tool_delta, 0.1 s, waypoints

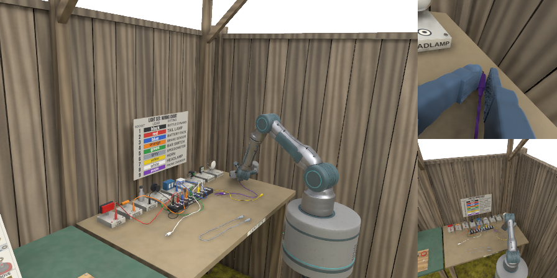R 231 740 2075, -5 37 93, 99 -12 10, 10. Base. Camera 1619, 1 23 97, 100 -5 0

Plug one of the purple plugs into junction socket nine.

R526504481494501511495 B500499500
